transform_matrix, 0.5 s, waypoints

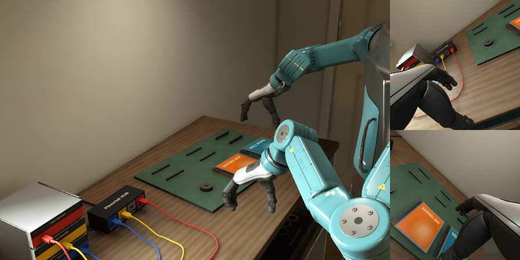R 408 -223 175, -3 -4 -100, 88 -48 0, 96, tips 15 -15 121, 21 109 123, 4 109 124. L 399 162 115, -6 -7 -100, -99 13 5, 76, tips 15 -1 124, 21 -92 126, 4 -93 125. Base. Camera 337 1021 678, 20 -90 -39, -98 -21 -3
right matrix: 0.476 0.879 -0.027 0.408 0.878 -0.477 -0.044 -0.223 -0.052 -0.003 -0.999 0.175; gripper: 0.096; thumb: 0.015 -0.015 0.121; index: 0.021 0.109 0.123; middle: 0.004 0.109 0.124
left matrix: -0.126 -0.990 -0.064 0.399 -0.989 0.131 -0.071 0.162 0.079 0.055 -0.995 0.115; gripper: 0.076; thumb: 0.015 -0.001 0.124; index: 0.021 -0.092 0.126; middle: 0.004 -0.093 0.125
base: 0.000 0.000 0.000

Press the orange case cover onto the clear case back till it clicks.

done
